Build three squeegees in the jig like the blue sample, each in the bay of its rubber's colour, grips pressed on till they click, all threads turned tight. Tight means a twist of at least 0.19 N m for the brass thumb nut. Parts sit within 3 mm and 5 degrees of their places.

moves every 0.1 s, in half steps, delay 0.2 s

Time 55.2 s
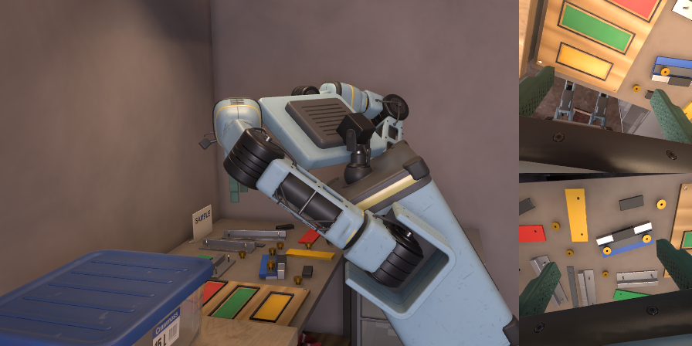C510 R535571651501600500484500401110e605531679 L484575583500600501516499599110e495540509

hold
R500494500e491508516 L500494500e492506502
R502482498e476514539 L502480500e484512507
R502466500e470506545 L502462502500500502500e482506511
R502450500500500502500e472490537 L502448502e487494513
R502444498e479476523 L502444500e493482514
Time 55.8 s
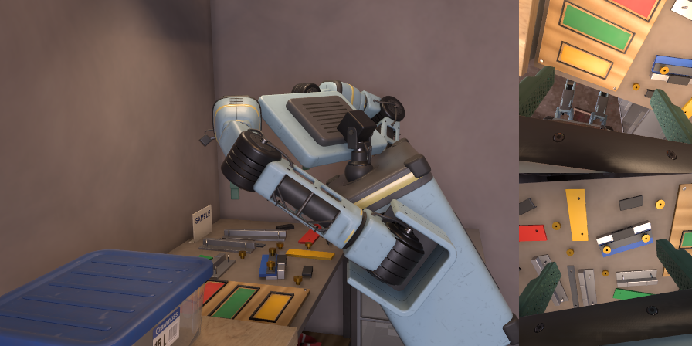C510 R535567651501600500484500401110e601533685 L484570583499600501516499599110e492542510

R502450498e485468513 L502450498500500500500e498478510
R500456500e492464510 L502456498e500476506
R500458500e494462508 L500458500e504472506
R500462500e496462506 L500462502e504472506
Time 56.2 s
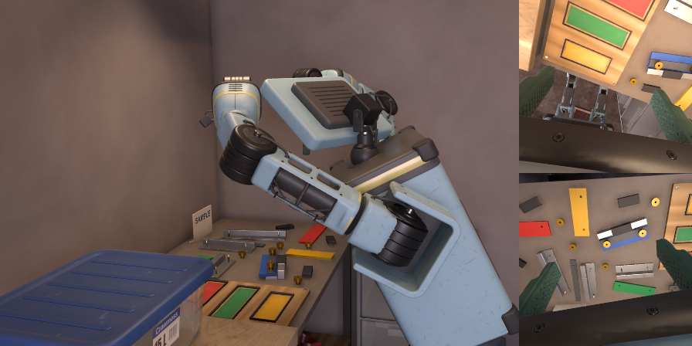C510 R536556651499600500483500401110e598527689 L485559582498600501516499599110e492537513

R498468500e494462506 L498468502e504478506
R494482500500500498500e494466508 L496484500500500498500e500488504
R494498500e492484508 L496500500e496502502
hold
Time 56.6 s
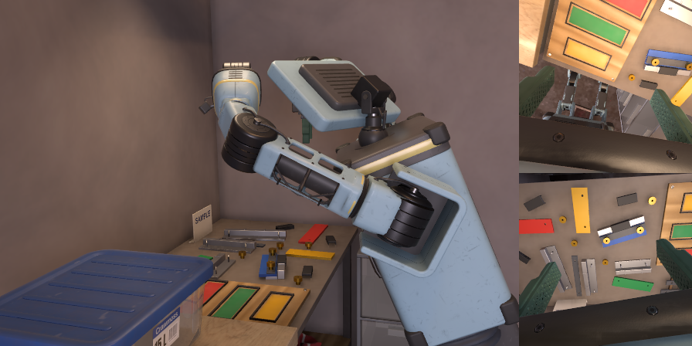C510 R536549651500600500483500401110e596518690 L484552583499600501516499599110e493532514

L498504500
R502496500500500500500
hold
R500498500 L500498490
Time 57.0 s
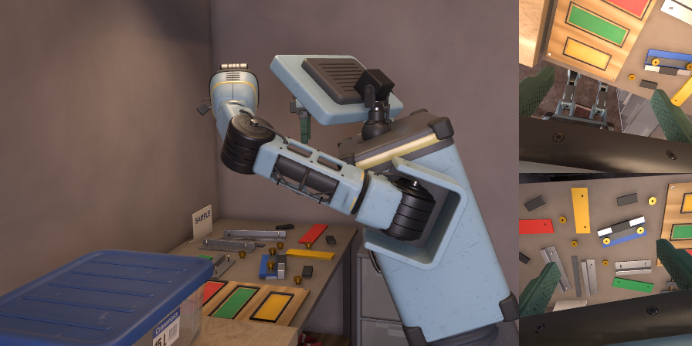C510 R535549651501600500483500401110e596518691 L484553583500600501516499599110e492533514

L504500462e500484454
L509502432e503470420
L514504411e510466394
L516506401e521464385
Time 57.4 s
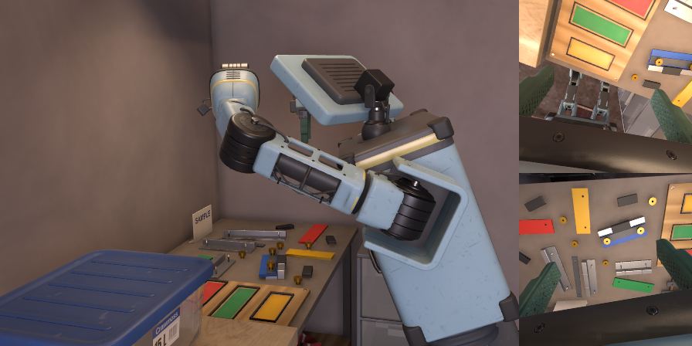C510 R535549652501600500483500401110e596518691 L485553575499600501516499599110e492530505

L514504397e533460385
L514506399498500498500e533478393
L514506399e526500403
L514506399e524516405
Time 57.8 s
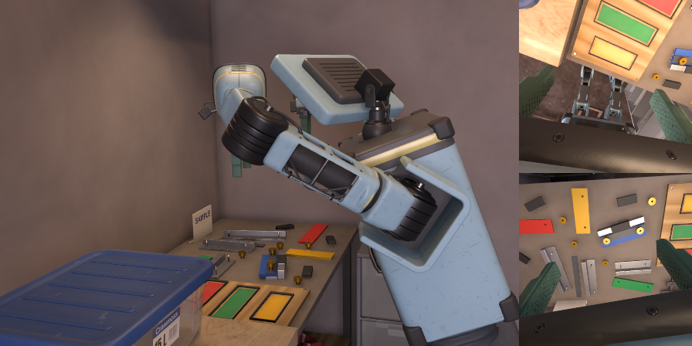C510 R535549651501600500483500401110e596518691 L488555554499600501516499599110e498524481

L514504401e528520409
L514506399e532526411
L514504399e536530413
L514504399e539532420
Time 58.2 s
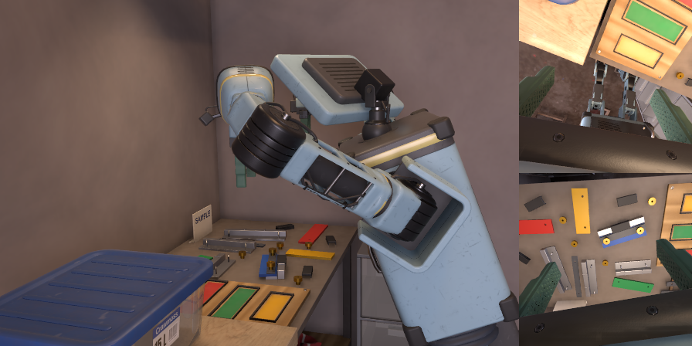C510 R535549651501600500483500401110e596518691 L491557532499600501516499599110e504528460

L514506399e547532420
L514508399
L514504399
L514506401e559536434
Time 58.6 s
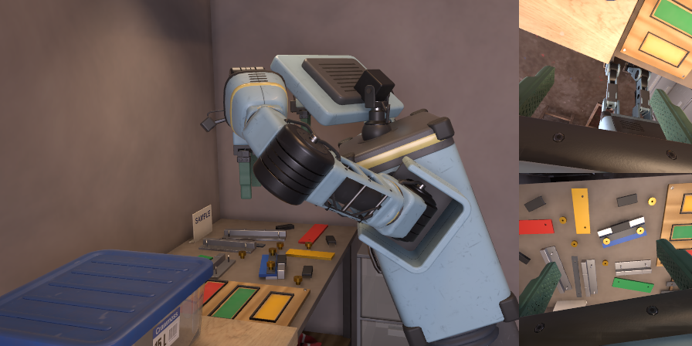C510 R535549651501600500483500401110e596518691 L494558510499600501516499599110e513536442

L514506403e573522439
L512504404e584508446
L511504418e576502459
L509502440498500500500e557500472
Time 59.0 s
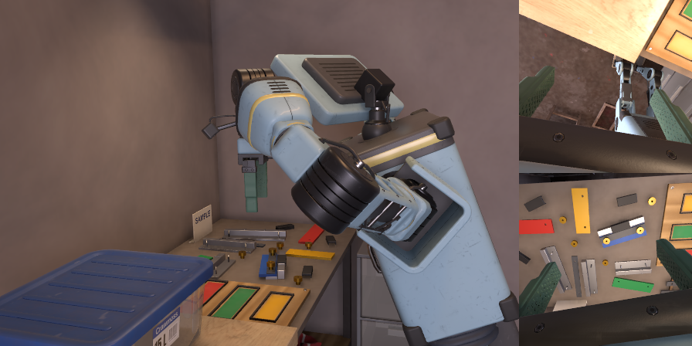C510 R535549651501600500483500401110e596518691 L496559491500600501516499599110e524541432

L503502468e531498487
hold
hold
hold
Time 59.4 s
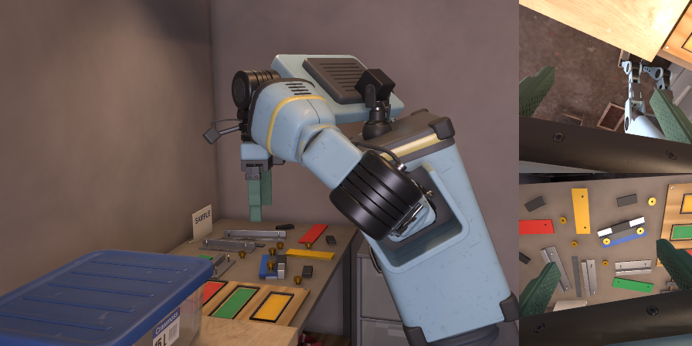C510 R535549651501600500483500401110e596518691 L498560480500600500516500599110e537541425

hold
R500500502
R498500504498504500500
R496500510496508502500 L500500500
R495498514496512504500
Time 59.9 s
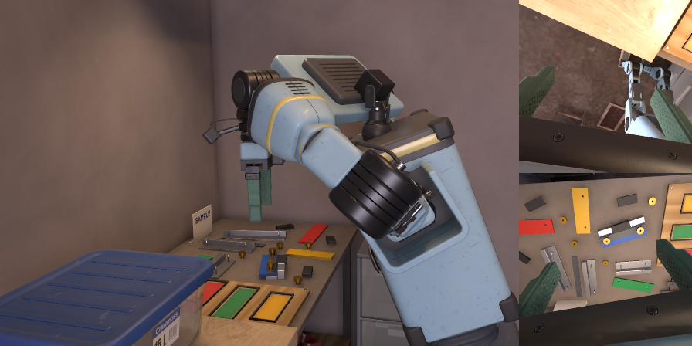C510 R535549652501600500483500401110e596519691 L498560480500600500516500599110e536541425

R493498518494516504500e512510505
R493498524492522504500e514510505
R491500528490526504500e516514509
R489500534490528506500e516518511
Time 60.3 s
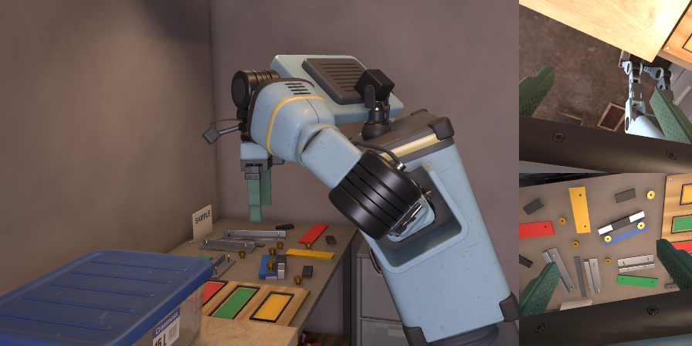C510 R534549655498600496473495404110e598521692 L498560480500600500516500599110e536541425

R488502540488532505500e516524511
R488504544486536503500e515528513
R488506548484538503500e515528513
R486508551484540503500e515530515
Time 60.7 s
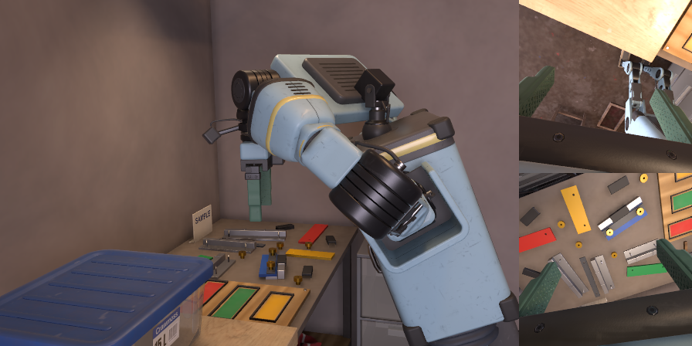C510 R531549662493599488452486413110e601526695 L498560480500600500516500599110e536542425

R486512555482542503500e515534515
R486518557480546501500e513538515
R485524561480548499500e511542514
R483528563478548499500e507544516
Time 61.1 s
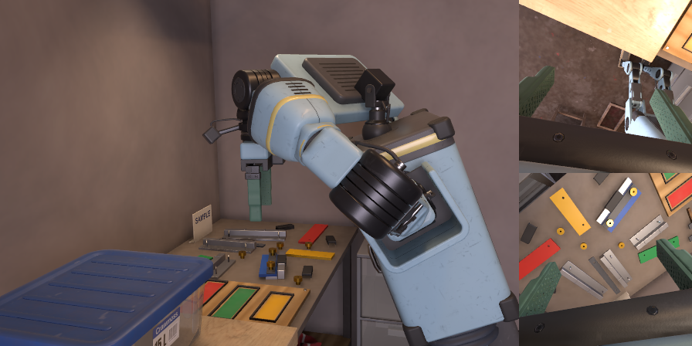C510 R528551673486596477429474434110e604533698 L498560480500600500516500599110e537541425

R481534563476548497500e505546516
R481542563476550493500
R479550563474550491500
R477554559474548489500e491548514
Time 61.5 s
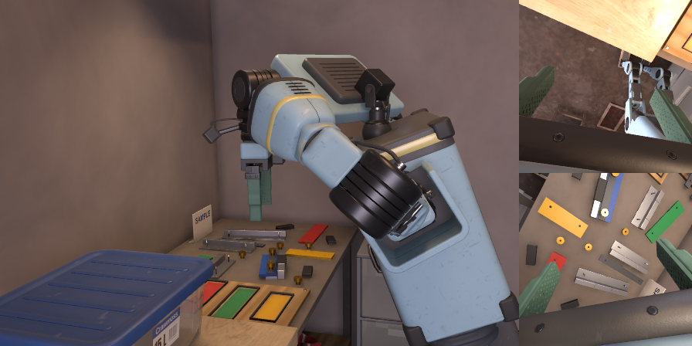C510 R524558686478592467411468469110e605543701 L498560480500600500516500599110e537541425

R476560555475548487500e487550513
R474568553475548485500e486550511
R472570547477546483500e478546511
R468574541479546479500e472548511
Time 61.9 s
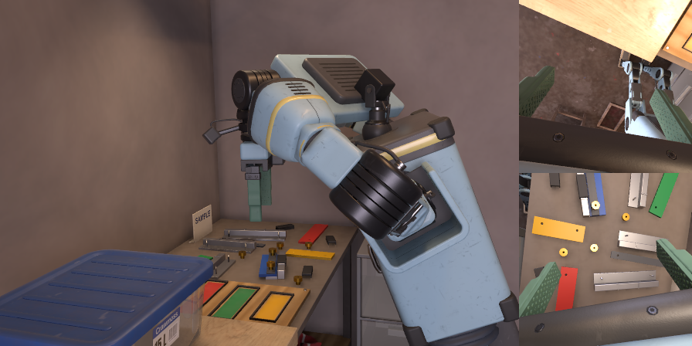C510 R519570699473587458404474509110e603554704 L498560480500600500516500599110e537541425

R466574537479544477500e470540509
R465578531481542475500e466536507
R465578525483540475500e464534504
R463578520487540473500e462532504
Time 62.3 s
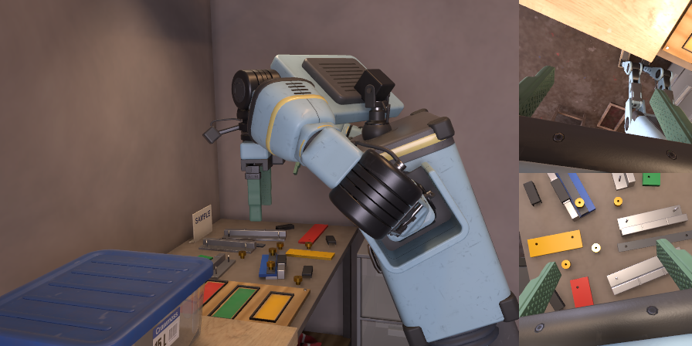C510 R512586707472584453410494543110e596563706 L498560480500600500516500599110e537541425

R463574518489538472500e456524504
R463568514491536474500e458516500
R463568514495536472500e454516498
R465562515499534472500e454512496
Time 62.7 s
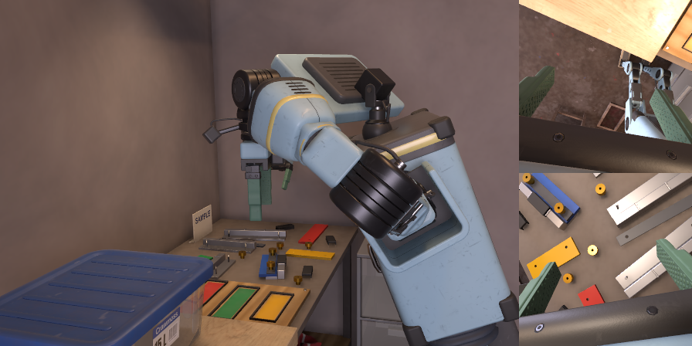C510 R504602711475585453426515566110e587568706 L498560480500600500516500599110e536541425

R467556513501534472500e452506496
R469548515505532474500e454500494
R473540517507530476500e454496494
R475534519509530478500e460492492
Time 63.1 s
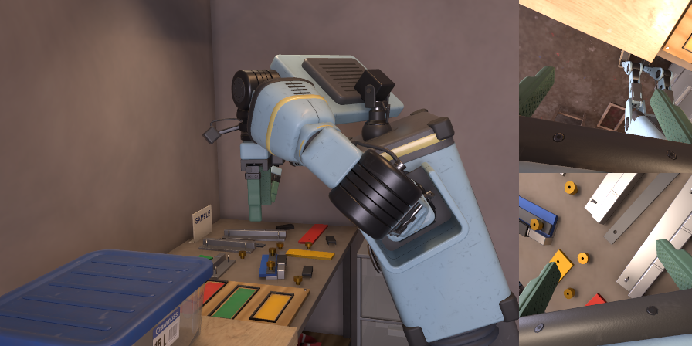C510 R496614714482589458451529582110e576570705 L498560480500600500516500599110e536541425

R479528521511530478500e460490492
R481518523513528481500e460488492
R483514525515526483500e466486491
R485508527517524485500e468484491
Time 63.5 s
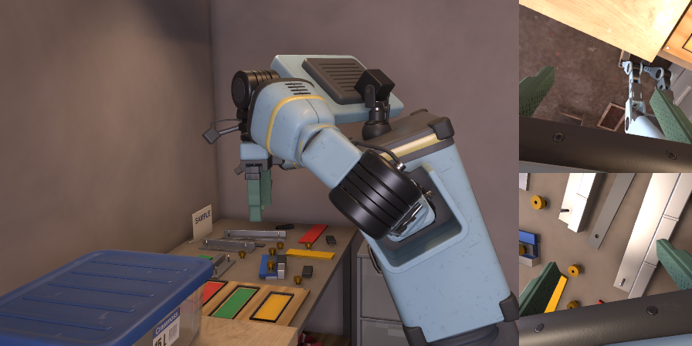C510 R491621718489594467476529592110e567568704 L498560480500600500516500599110e537541425

R487500527517524487500e472482491
R489498530516522489500e472484491
R491494530516520491500e476482491
R493490528516520493500e480480493
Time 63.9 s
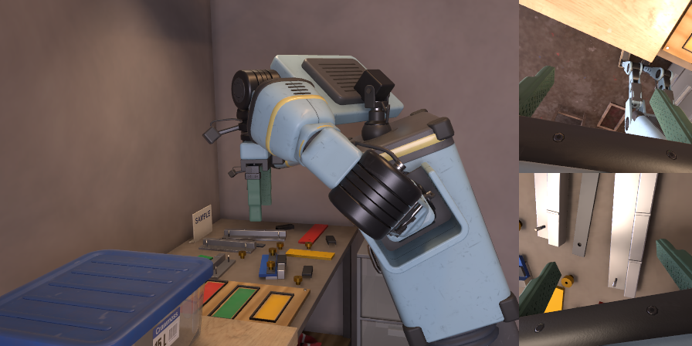C510 R488622724495598480496519598110e561565702 L498560480500600500516500599110e536541425

R493488526514518495500e484484493
R495488524512516495500e482488493
R495488522512512497500e484488495
R497488518510510496500e492486494
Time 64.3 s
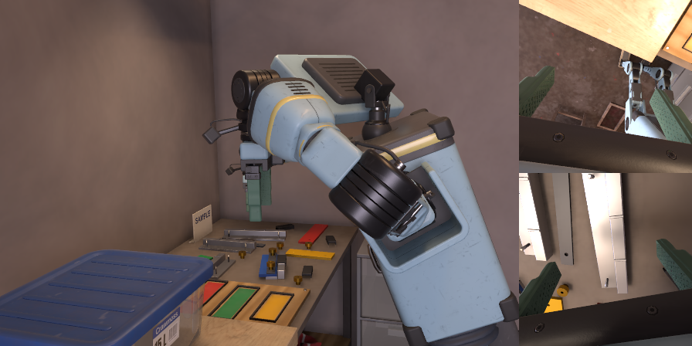C510 R486620730498600492511508599110e557561700 L498560480500600500516500599110e536541425

R497490514508508498500
R500494510506506498500
R500496506
R500498504502502500500
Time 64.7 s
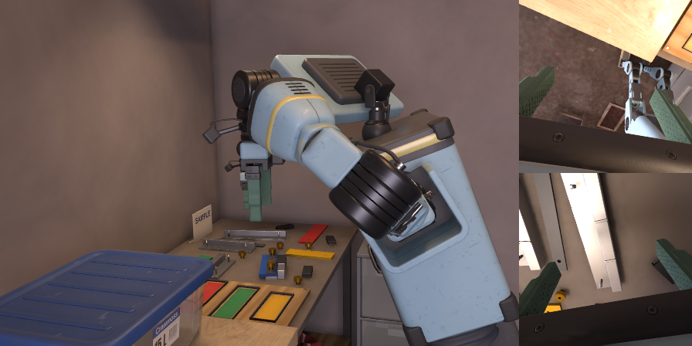C510 R485618734500600499518501598110e555559699 L498560480500600500516500599110e537541425

hold
hold
R508524494498500500460
R518550491498500500460
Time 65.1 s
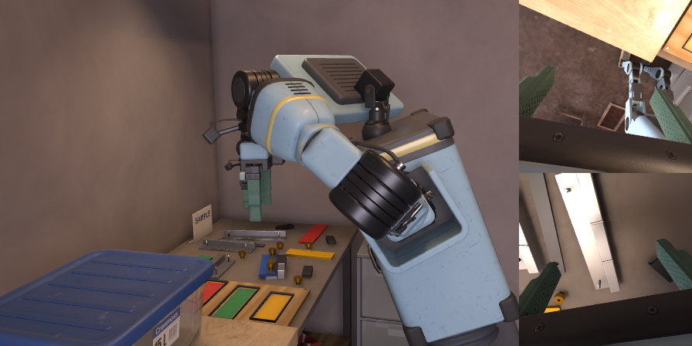C510 R485617734500600500519500598110e555559699 L498560480500600500516500599110e537541425

R524568489500500500460
R525572487500498500460
R523568487500498500460
R518558489
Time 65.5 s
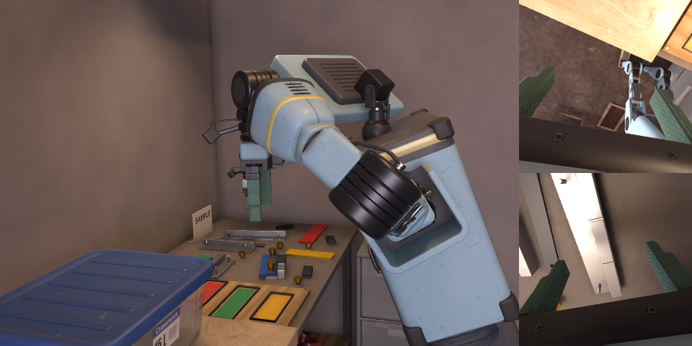C510 R489628732500600500519500598074e561563702 L498560480500600500516500599110e537541425

R510548492
R506538498
R502532500
R500530500
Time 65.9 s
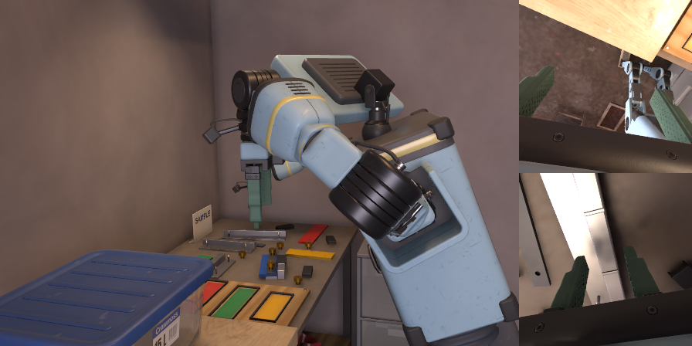C510 R493640730500600500519500598041e563567702 L498560480500600500516500599110e537541425

R500518500
R500506500
R500500500
R500500500500500500460
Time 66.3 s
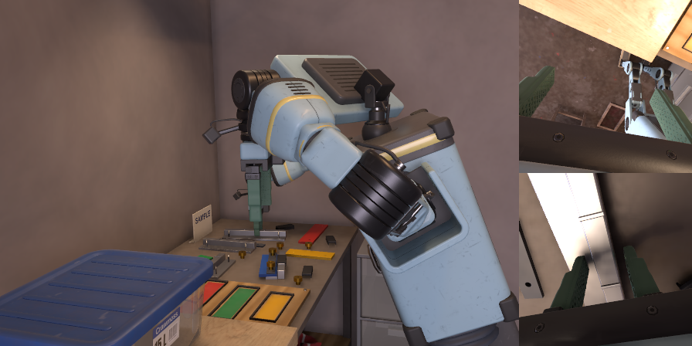C510 R493645730500600499519501598041e562568702 L498560480500600500516500599110e537541425

R500500500500500500460
R500500500500500500465
hold
hold
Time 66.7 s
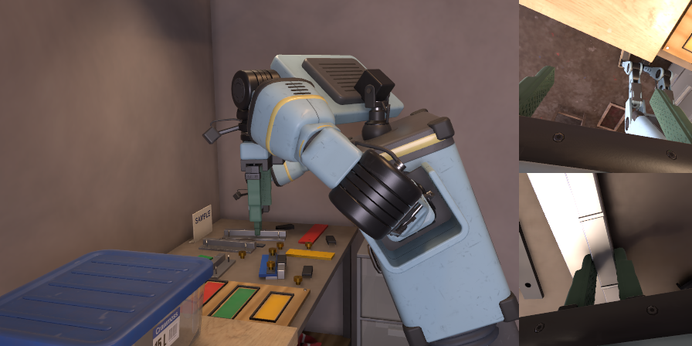C510 R493646730500600499519501598022e562568702 L498560480500600500516500599110e537541425

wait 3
R500474500
R500446498
R495416488500496502500e518464505
R491408470500492500500
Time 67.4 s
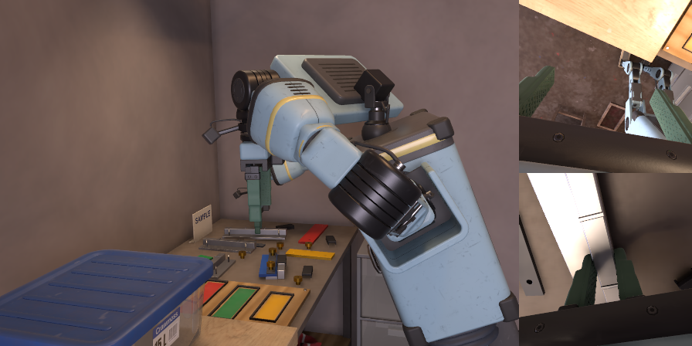C510 R493640730500600500519500598021e563567703 L498560480500600500516500599110e536541425

R481432435498482500500
R472470403498470500500
R467492386500466500500
R467496380500466500500
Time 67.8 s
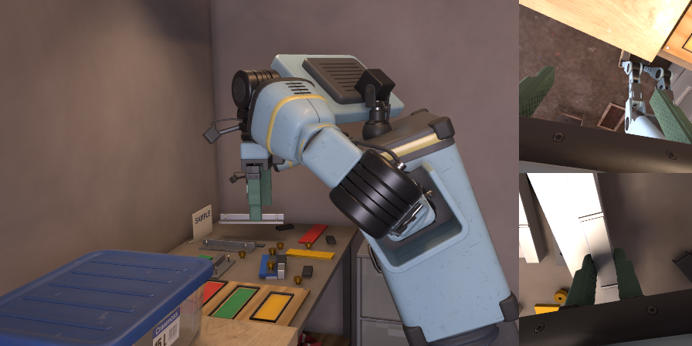C510 R489627718500600500505500600021e565561703 L498560480500600500516500599110e537541425

R469498381498466500500
R469498383498464500500e463488486
R467498384498464500500e457484482
R467498384500466502500e449486478
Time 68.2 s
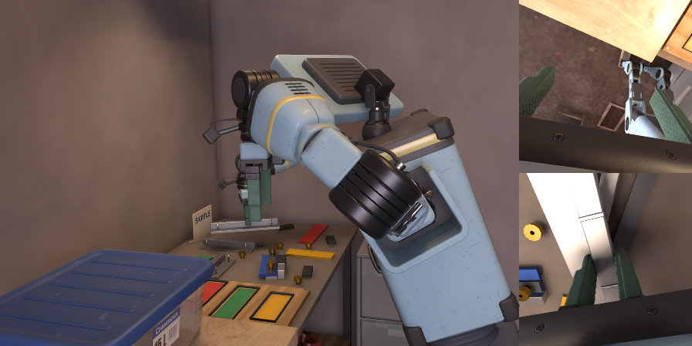C510 R483626692500600500479500598021e560560701 L498560480500600500516500599110e536541425

R469498385500466502500
R469498383500466500500
R469498383498466500500
R467496382498466500500
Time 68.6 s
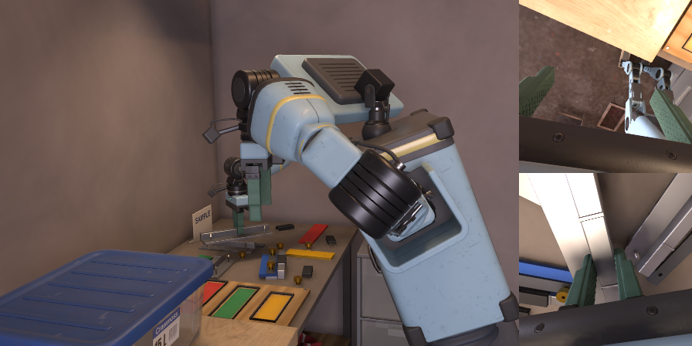C510 R476626667500600500455500589021e548558696 L498560480500600500516500599110e537541425

R469496385500466500500e430492449
R469498383500464500500e430490443
R469498385498464502500e433496439
R469498385498466502500e437498435
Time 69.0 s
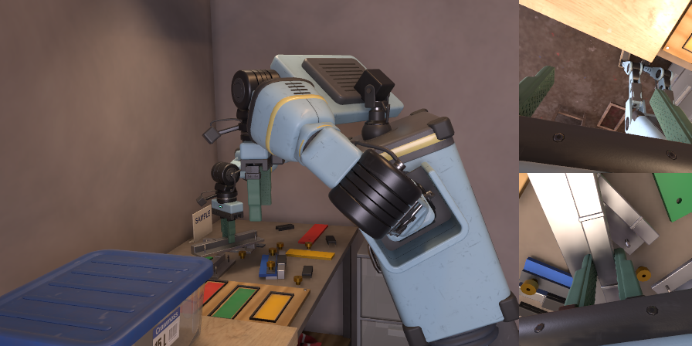C510 R470626642500600500433500574021e533556685 L498560480500600500516500599110e536541425

R469496385500466502500
R469498385500466500500
R469498385500466500500
R469498385500466500500
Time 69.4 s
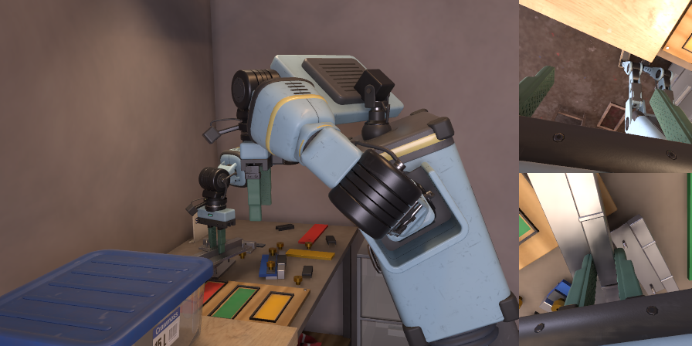C510 R463626617500600500416500555021e519557670 L498560480500600500516500599110e536541425

R473502393500470500500
R476510403498476502500
R479516423498486502500
R484522443
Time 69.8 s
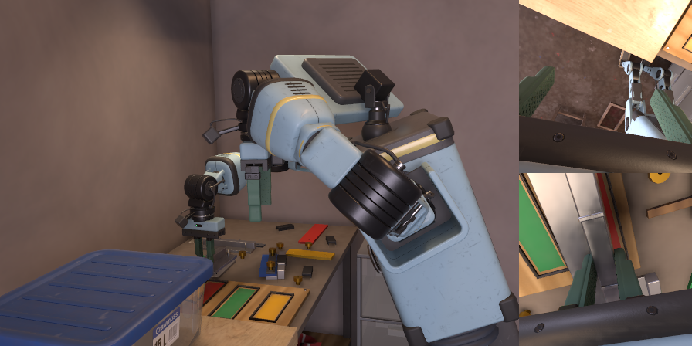C510 R457627594500600500406500535021e509559651 L498560480500600500516500599110e536541425

R491514470
R496504490
R500498500500500500500
hold
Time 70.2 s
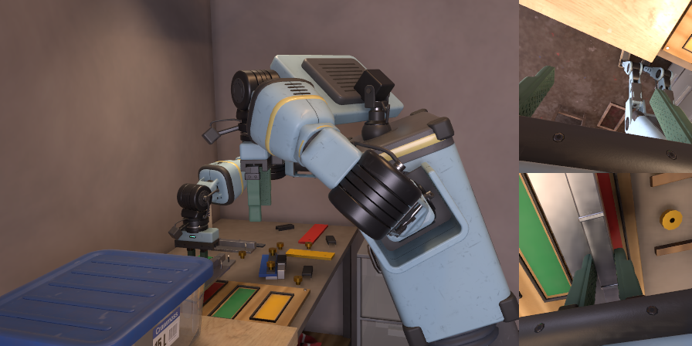C510 R455631586500600500405500533021e507562643 L498560480500600500516500599110e536541425

R500500502
R494512506e498500496
R488526509
R486530509
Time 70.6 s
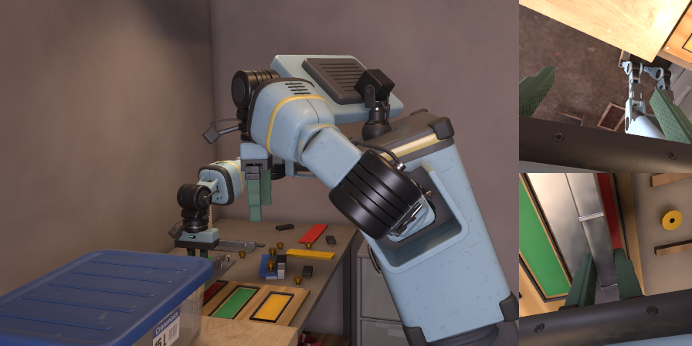C510 R455632586500600500405500533021e507562643 L498560480500600500516500599110e537541425

R488528509
R492520506
R498514502
R500510500
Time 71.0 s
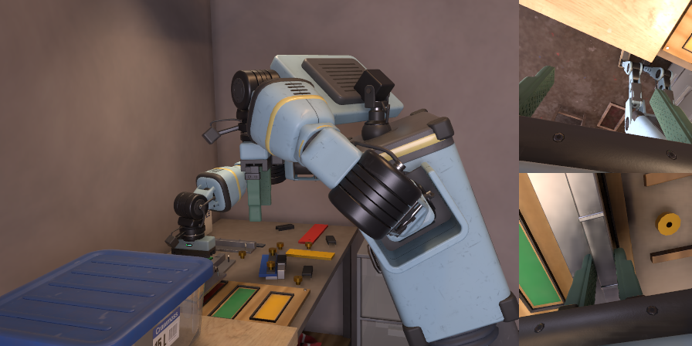C510 R452638588500600500405500533021e506566642 L498560480500600500516500599110e536541425

R500510500
R500510500
R500512500
R500512500
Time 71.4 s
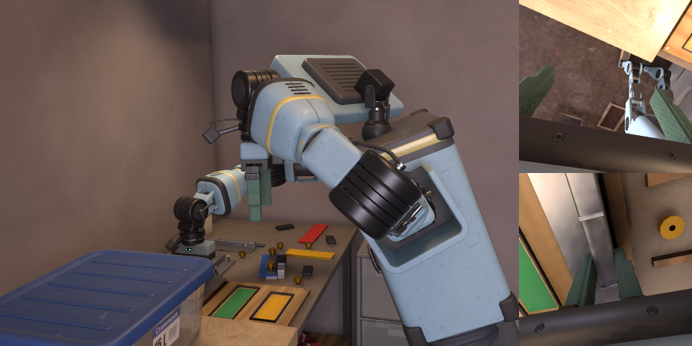C510 R452641588500600500405500533021e506567641 L498560480500600500516500599110e537541425

R502512500
hold
hold
R500504502
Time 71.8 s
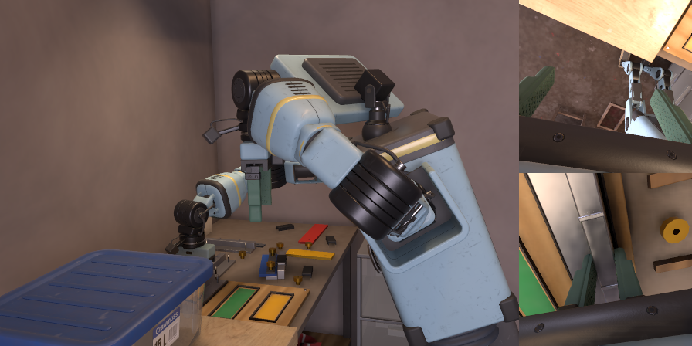C510 R452642588500600499405500533021e506568641 L498560480500600500516500599110e537541425

hold
hold
R500500502
R500500500502500500512
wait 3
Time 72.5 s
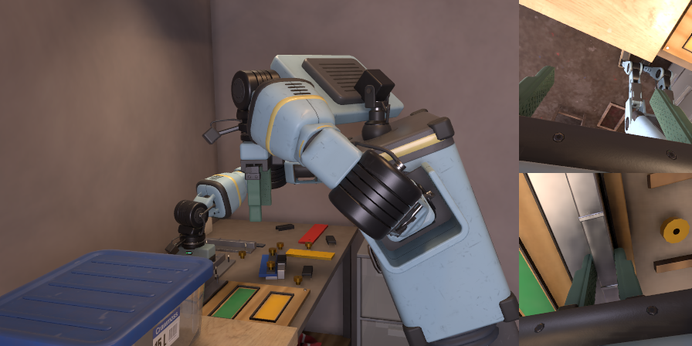C510 R452643588500600500406500533033e506568641 L498560480500600500516500599110e536541425

hold
hold
R498474500
R502448502500502500538
R517436523500516500500
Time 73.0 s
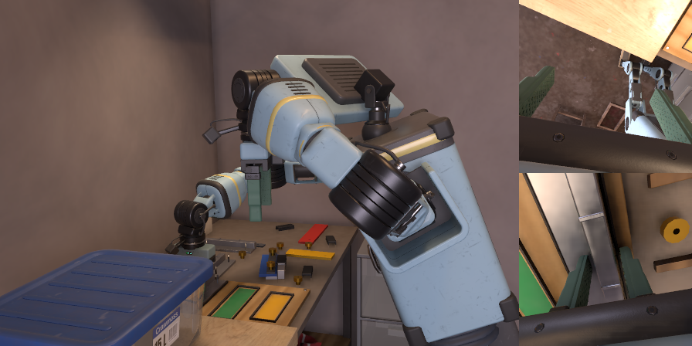C510 R452642588500600500405500533033e506567641 L498560480500600500516500599110e536541425

R534444549500532500500
R547466574498546500500
R558490589498554498500
R562502595500558498500
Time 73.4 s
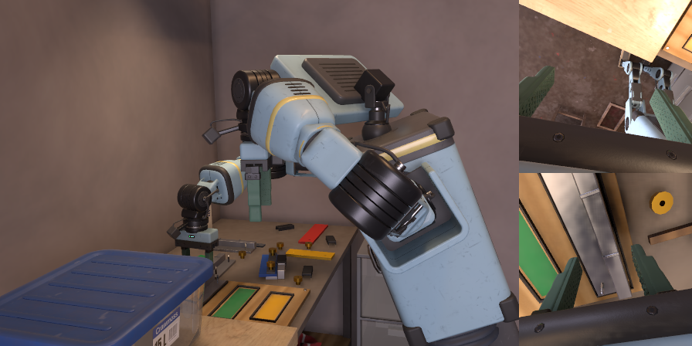C510 R457630595499600500412499548071e511559654 L498560480500600500516500599110e537541425

R562502593500558498500e556480590
R564502595500560498500
R564502595500560498500
R564504595500560498500
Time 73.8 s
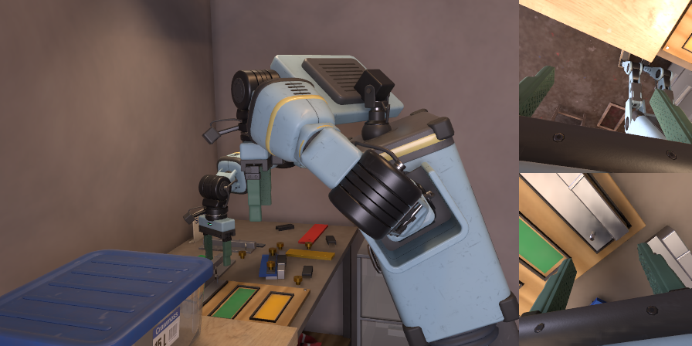C510 R470630615500600500440500580071e523556674 L498560480500600500516500599110e537541425

R562502597500560500500
R562502595500558500500
R564502595500558498500e587504562
R562502593500558498500e590504554
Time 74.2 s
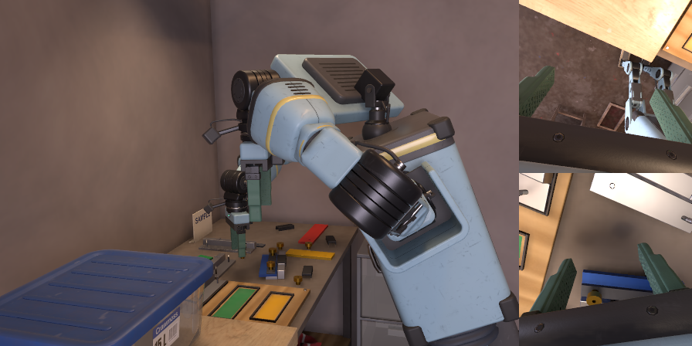C510 R483630636499600500481500598071e541556691 L498560480500600500516500599110e537541425

R562502595500560498500e598510550
R562502595500560498500e602518544
R564504595500558498500e605520536
R564504595500558500500e605522528
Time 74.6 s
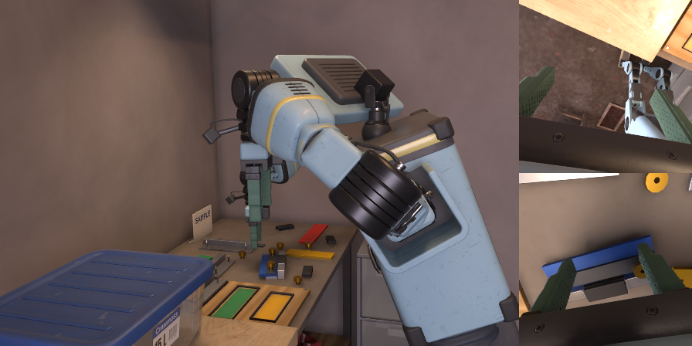C510 R496630656500600500525500597071e562558702 L498560480500600500516500599110e537541425

R562500597500560500500
R564504595500558498500
R564500595502558498500
R564502595502560498500
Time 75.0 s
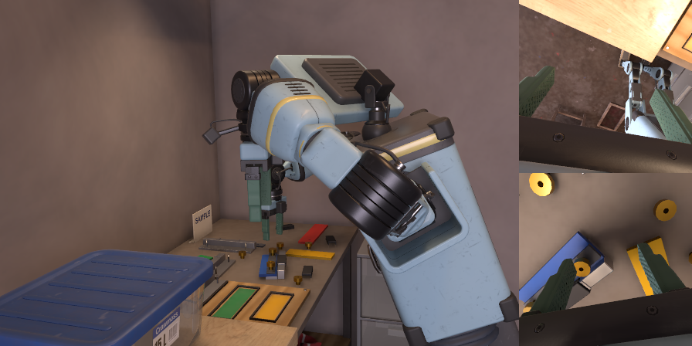C510 R510631677500600499564501577071e585564706 L498560480500600500516500599110e536541425

R562502595500558498500
R564504595500558500500
R564504595500558500500
R564502595500558498500e557524484
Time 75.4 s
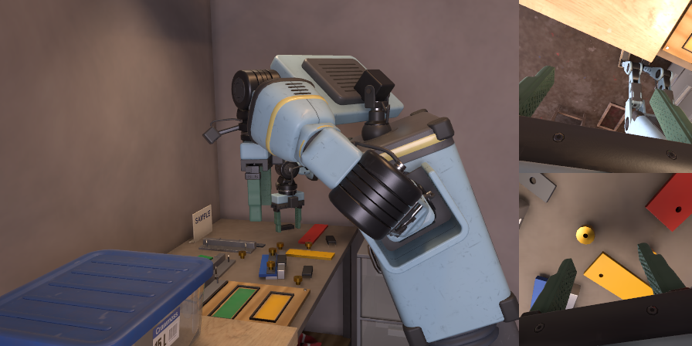C510 R523631698500600499591500542071e603570705 L498560480500600500516500599110e536541425

R562502595500558498500e551524484
R562502593502558498500e541520486
R560502591502558498500e533516487
R551502576502548500500
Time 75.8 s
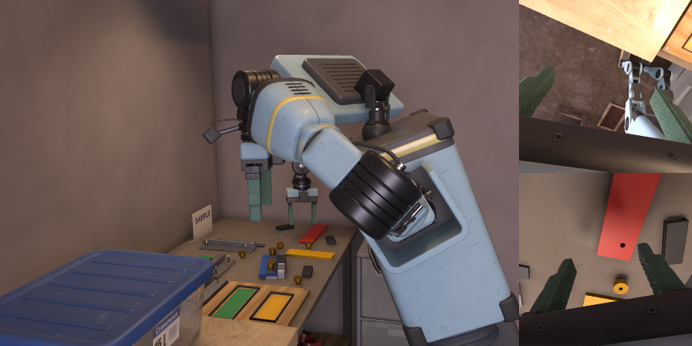C510 R537631718500600499600500499071e614575701 L498560480500600500516500599110e537541425

R538502558500536500500
R521500531500520498500
hold
R500500500502500500500
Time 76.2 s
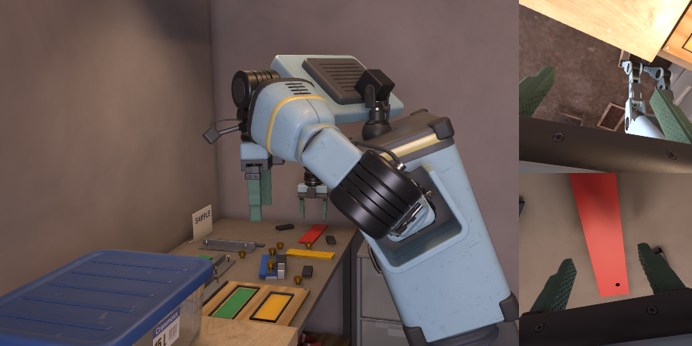C510 R547632733500600499594500466071e618576700 L498560480500600500516500599110e537541425

hold
R500500500
R498504498
R493524486
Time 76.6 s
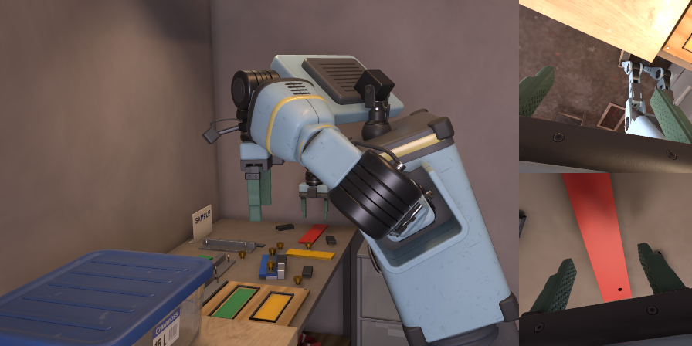C510 R547632734500600500594500466071e618576700 L498560480500600500516500599110e537541425

R485546473
R485554473
R489550480
R495542488
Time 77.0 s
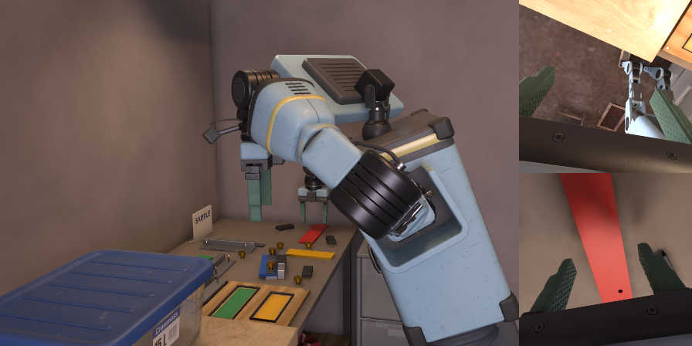C510 R545638730500600500594500466071e617576701 L498560480500600500516500599110e537541425

R496534496e492506502
R500520500
R500506500
hold
